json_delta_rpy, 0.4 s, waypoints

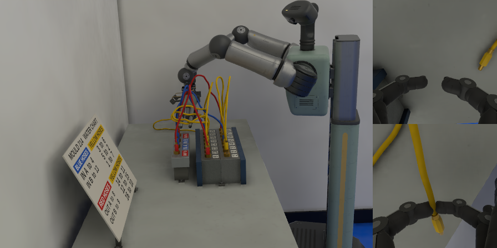R 647 -166 52, 0 -1 -100, 62 -78 0, 0, tips 0 -11 127, 23 86 142, 0 7 129, -23 78 145. L 582 52 86, -11 5 -99, -5 -100 -5, 17, tips 0 18 129, 23 -102 129, 0 -17 131, -23 -102 130. Base. Camera 8 2042 726, 28 -91 -30, -96 -28 -5

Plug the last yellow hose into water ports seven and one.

{"right": {"position": {"x": 0.4, "y": -0.6, "z": -0.6}, "rotation": {"roll": 13.5, "pitch": 4.5, "yaw": 0.6}, "thumb": {"thumb_x": 0.0, "thumb_y": 14.6, "thumb_z": -9.6}, "index": {"index_x": 0.0, "index_y": -3.9, "index_z": 2.1}, "middle": {"middle_x": 0.0, "middle_y": -24.6, "middle_z": -19.3}, "ring": {"ring_x": 0.0, "ring_y": -0.4, "ring_z": 0.2}}, "left": {"position": {"x": 2.1, "y": -10.8, "z": 0.3}, "rotation": {"roll": -0.3, "pitch": -1.1, "yaw": -1.0}, "grip": 0.14, "thumb": {"thumb_x": 0.0, "thumb_y": 0.9, "thumb_z": 0.2}, "index": {"index_x": 0.0, "index_y": -0.4, "index_z": 0.2}, "middle": {"middle_x": 0.0, "middle_y": 0.7, "middle_z": 0.5}, "ring": {"ring_x": 0.0, "ring_y": -0.5, "ring_z": -0.2}}}
